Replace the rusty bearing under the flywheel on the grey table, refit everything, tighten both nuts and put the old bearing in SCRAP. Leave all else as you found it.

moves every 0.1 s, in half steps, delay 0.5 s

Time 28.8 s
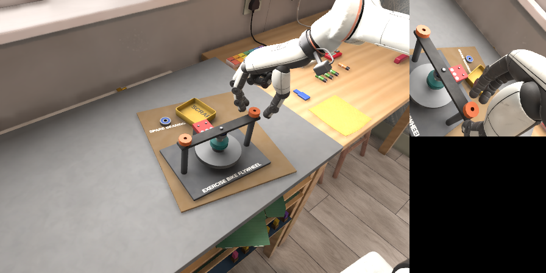C544 R542622402500600499415501553043t521534677i533598678m508599677r486557593l470555585e617545292

R498502496501548499500
R498502496503550497500
R498502496503550497500
R496502496500556497500
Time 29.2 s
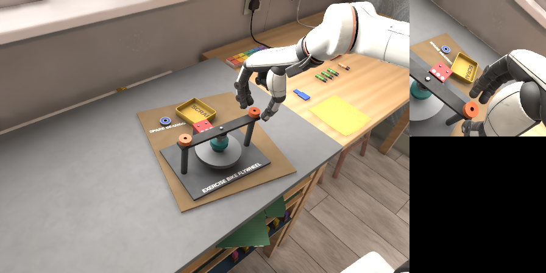C544 R542622402499600499442501581043t521534677i533598678m508599677r486557594l470555585e620546288

R497502497500568497500
R497502497500578497500
R498502496500586497500
R498504496497594497500
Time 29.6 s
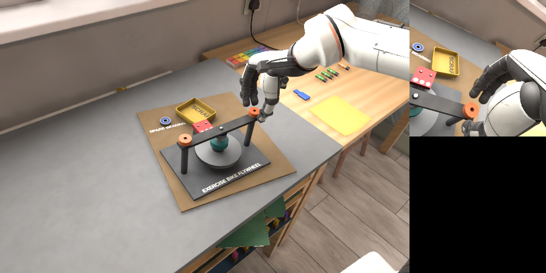C544 R542621402499600500476500597043t521534677i533598678m508599677r486557594l470555585e621546290

R497504497497590497500
R497504497498582496500
R498504496498558496500
R498504496497526497500
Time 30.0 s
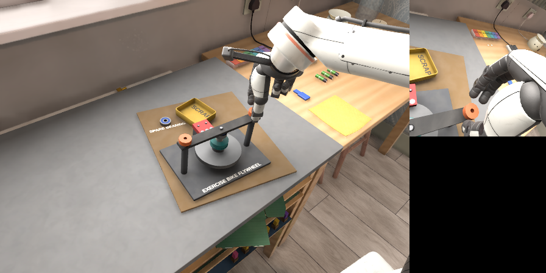C544 R542621402499600500529500596043t521534677i533598678m508599677r486557594l470555585e612545299

hold
hold
Rt500501500i500501500
R498506496t500505500i500496500m501496500
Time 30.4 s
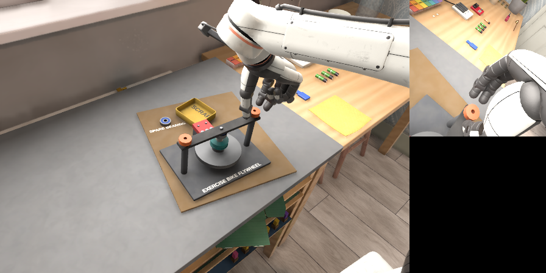C544 R541621402499600501580500559043t521534677i533598678m508599677r486557594l470555585e597548311

R498510496500498500500
Rt500505500m500496500
R500504497t500504500i500496500m500496500
R500502497t500504500i500496500m500496500
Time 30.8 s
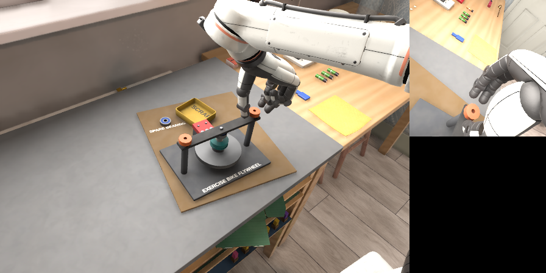C544 R542622402500600500584500555043t521534677i533598678m508599677r486557594l470555585e596548312

Rt500504500i500496500m500496500
Rt500499500i500496500m500496500
Ri500496500m500496500
Ri500496500m500496500
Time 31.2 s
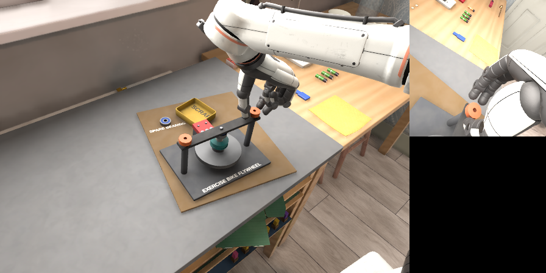C544 R541623402500600500583500555033t522540677i533594678m509595677r486557594l470555585e596548312

Ri500496500m500496500
Ri500496500m500496500
Ri500496500m500496500
Ri500495500m500501500
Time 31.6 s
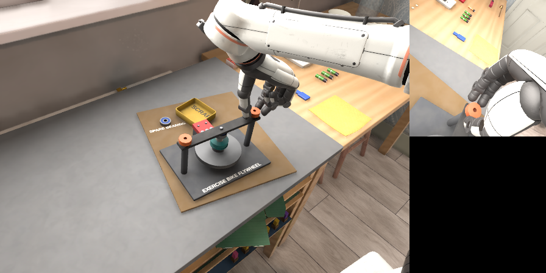C544 R541623402500600500583500555027t522541677i533589678m509590677r486557594l470555585e596548312

Rt500507499i500498499m500498499r500500499l500500499
Rt501513497i499497498m499496498r500500496l500500496
Rl501501496
R498500496500498500500t500510497i499496498m500495498r500500496l501501496
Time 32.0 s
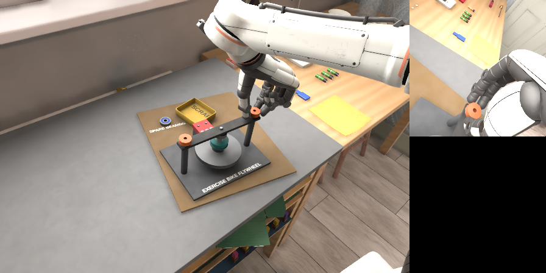C544 R542623402500600500583500555024t522540677i534584678m509585678r486557594l470555585e596548312

R500500497500486500500t500510498i499494499m500494498r500500496l501501496
R499500499500468500500r500500496
R499500499501448499500m500495498r500501496l501501497
R497500497501432501500t501512497m500495498r500501496l500501497
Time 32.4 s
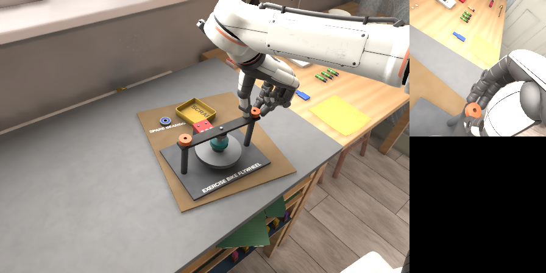C544 R541623402500600500583500555021t522543676i534584678m508585678r486557591l470556582e596548312

R497500497501418501500t501514497i499494498m500494498r500501496l500501497
R497500497501408501500t501515496i499493497m500493497r499501496l500501497
R497500494503412503500r499501497l500501497
R498500496503424503500r499501497
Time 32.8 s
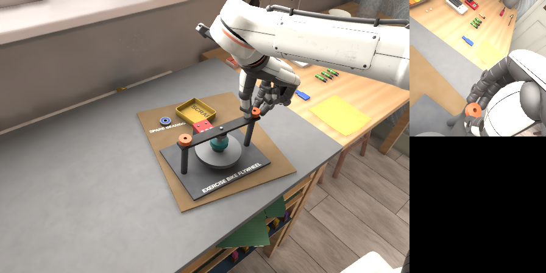C544 R541623402501600499568500573020t521542677i533583678m509584677r486557586l470557578e602547307

R498500496503430503500r500502498l500501498
R498500496502438504500
R498498496502446504500
R497498497500452503500
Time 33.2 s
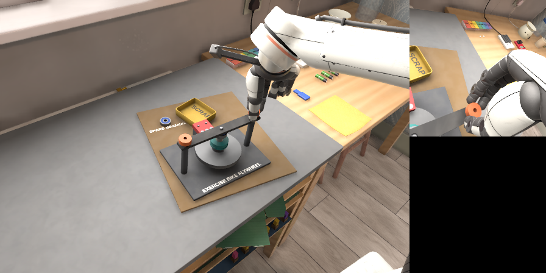C544 R541623402501600499511501599020t521543677i534583678m509584677r486558581l469558574e616545296

R497498497501452501500
R498500496501452501500
R498500496500452503500
R498500496500452503500
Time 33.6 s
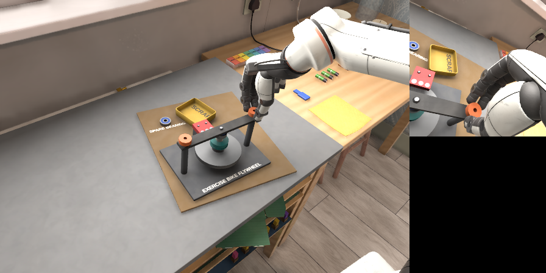C544 R541623402501600499464501593020t521543676i534583677m509584677r486560579l469559572e620546290

R497500494499452501500t503515496r499501500
R497502494499450501500
R496502496499446501500
R498502496499440501500
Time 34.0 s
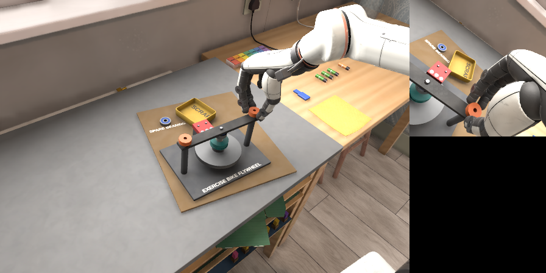C544 R541623402501600500432501574020t521543676i534583677m509584677r486560579l469559572e619546290

R497502494499436501500
R497502494497432500500
R498502496499426499500
R500502494499420499500
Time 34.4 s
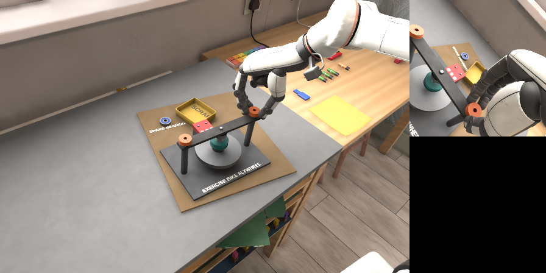C544 R540623402501600501410500543020t521542677i534583677m509584677r485561580l469559572e615545295

R498502493496420499500
R500504494496430499500
R498504496496454499500
R497502494497482497500
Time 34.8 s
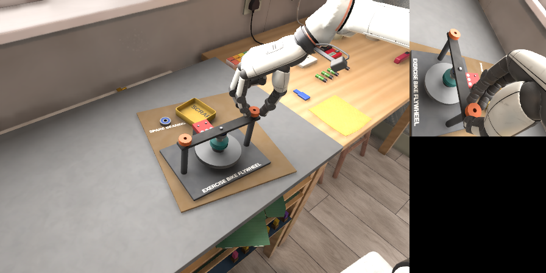C544 R540623402500600502400500493020t522542677i534583677m509584677r485561580l469559572e610546309

hold
hold
hold
R500498494
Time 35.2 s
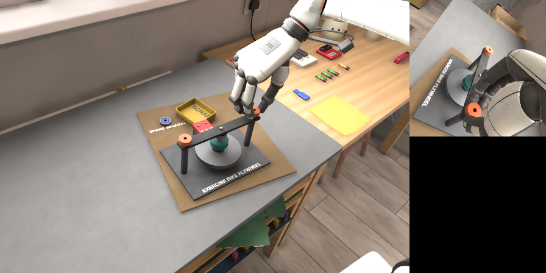C544 R540622401499600501416500446020t522542677i534583677m509584677r485561580l469559572e604550324

R500494494
hold
hold
Rt501511497i499496499m500496498r500501499
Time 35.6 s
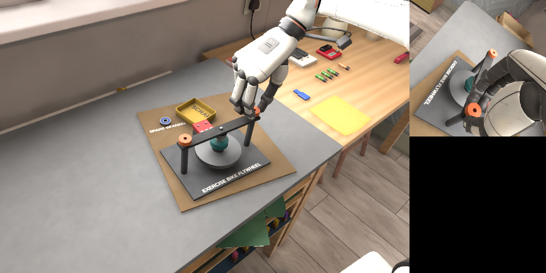C544 R540622401500600501417500445020t522542677i534583677m509584677r485561580l469559572e603550325

Rm500496499
R500500497
R498490496
R498478496
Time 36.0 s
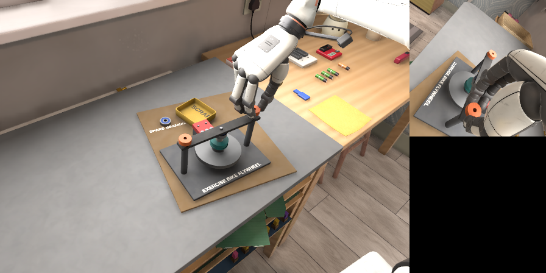C544 R540621401500600500417500445020t522543677i534583677m509584677r485561580l469559572e603550325

R493466493500502500500t500510498m499494498
R483458489500504500500
R465466482500514500500
R446484476500526500500
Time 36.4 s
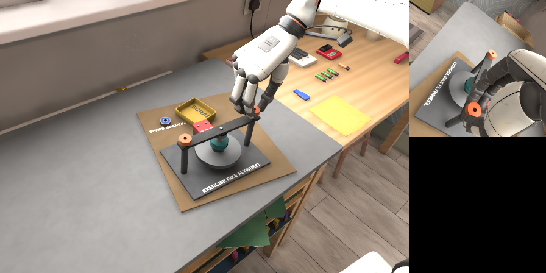C544 R540621401500600500416500445020t522543676i534584678m509585678r486561579l469559572e603550325

R429498468500532500500t501511497i498494498m500494497
R422506464500534500500t501513497i498493498
R419508464501536501500t501515496m500493497
R418508463503536503500
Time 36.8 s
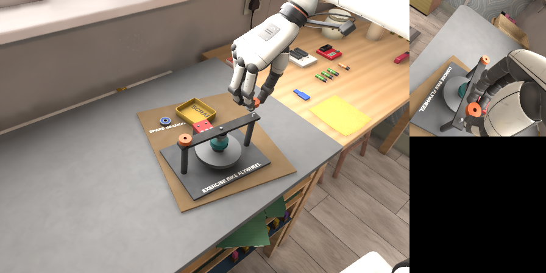C544 R537613400500600500414500449020t522543677i534584678m508585678r486561579l469559572e603550323

R418506463503536503500
R416506461503538503500
R418508463503538503500
R418510463502536504500
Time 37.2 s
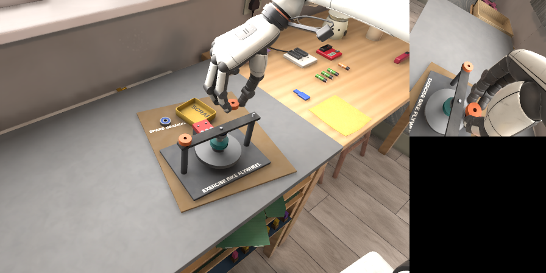C544 R521613393501600499404501472020t522543677i533584678m509584678r486561579l469559572e603548316

R422514464502536504500
R422522464503536503500
R425532467501536501500
R429542468501538501500
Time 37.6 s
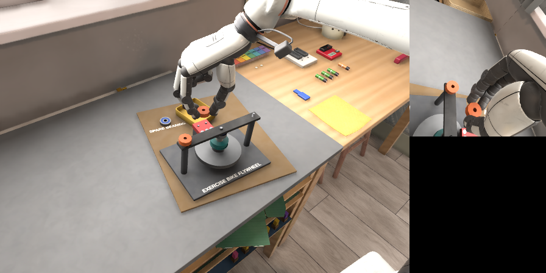C544 R503614386502600499400502500020t522543677i533584678m509584678r486561579l469559572e603547311

R433548469503538503500
R433554469503536503500
R435558470501534501500
R435562470501536501500
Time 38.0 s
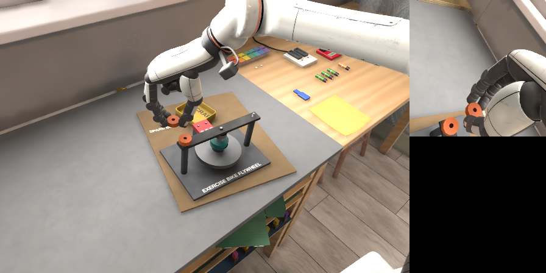C544 R486618379501600499404502527020t522543677i533584678m509584678r486561579l469559572e599547309

R438562470501536501500
R441562473503536500500
R454570480503526500500
R471576484501514501500
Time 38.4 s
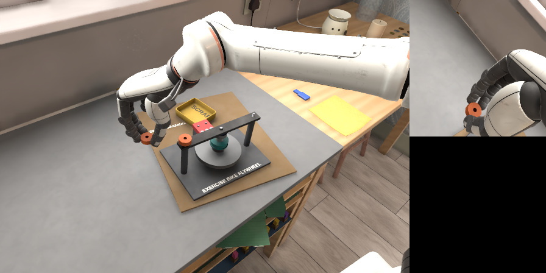C544 R472629374501600499415501552020t522543677i533584678m509584678r486561579l469559572e592549309

R487566491501506501500
R494546495
R498524496t500512497
R500510497t499509498i499495498m500495498
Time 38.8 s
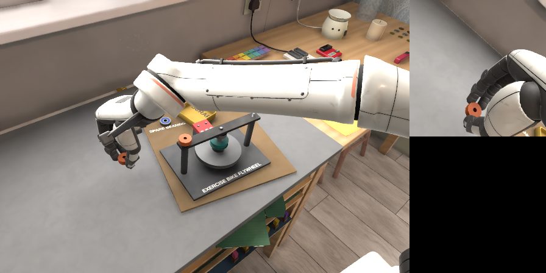C544 R460642369501600499430501571020t522543677i533584678m509584678r486561579l469559572e580553310

R500504497
hold
Rt501510497
hold
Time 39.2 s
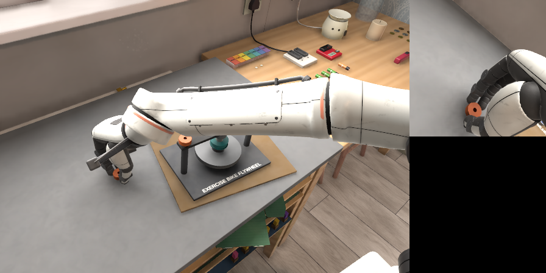C544 R459652368500600499432501573020t522543677i533584678m509584678r486561579l469559572e577555311

hold
R500506497
R500510497
R500512497
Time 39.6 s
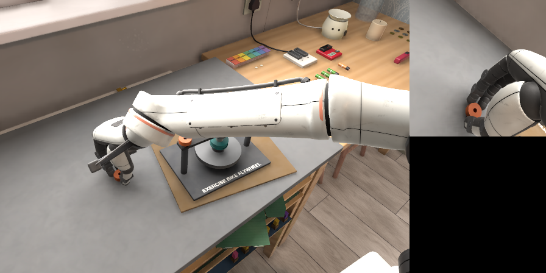C544 R459652368500600500432500573020t520542677i533583677m509584678r486561579l469559572e577555311

R500512497
R498512496
R498510496
R500502497t502512498i499495499
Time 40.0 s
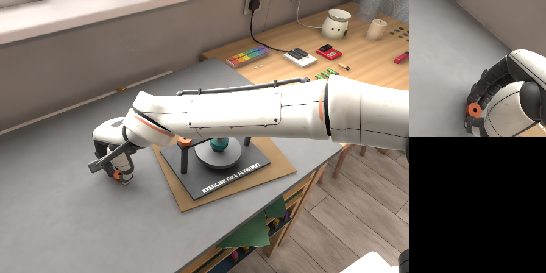C544 R459653368500600500432500573020t521543676i533583677m509584678r486561579l469559572e577555311

Rt502513497m500494497
hold
Ri499494498
hold
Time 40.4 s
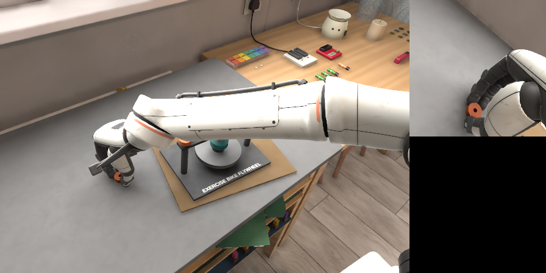C544 R458654368500600500432500573020t520542676i533583677m509584678r486561579l469559572e576555311

hold
Rt501509498i499496499m500496499
Rt500502500i500499500m500499500
R498500496500498500500t500499500i500501500m500501500
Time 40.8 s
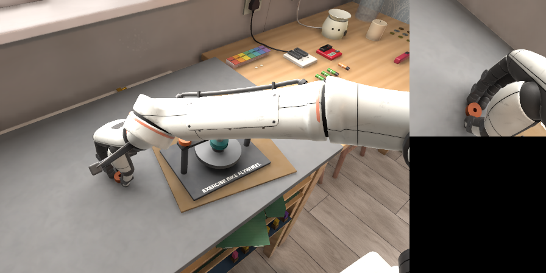C544 R459654368500600500432500573020t521543676i533583678m509585678r486561579l469559572e576555311

Rt500499500i500501500
R500502497501498501500t500498500i500502500m500502500
R500500497t500498500i500503500m500503500
R500488497t500494500i500509500m500509500r500499502l500499502
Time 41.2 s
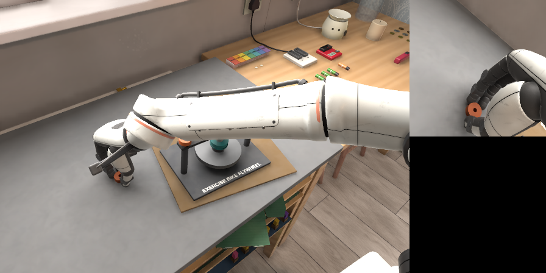C544 R459654368500600500432500573020t521543677i534584678m509585678r486561579l469559572e576555311

R501472496t501495500i500509500r500498506l500499504
R507452498501506499500t501498500r500495507l501497508
R514438499500514497500t501502500m500501500r500498508l501498505
R520444499499526499500
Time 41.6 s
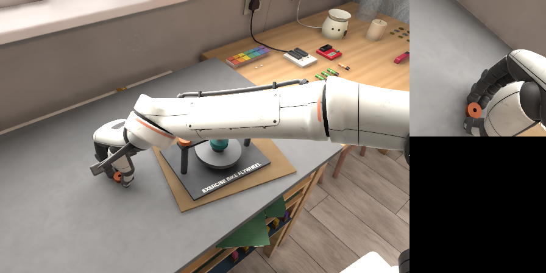C544 R459654368500600500431500572025t520540677i534586678m509587678r486561579l469559572e577555311

R524460500500534500500r500500506l500500502
R526468502501538499500r500500503
R528468501500538497500r500500503l501500502
R531470501500536497500r500500502l501500502
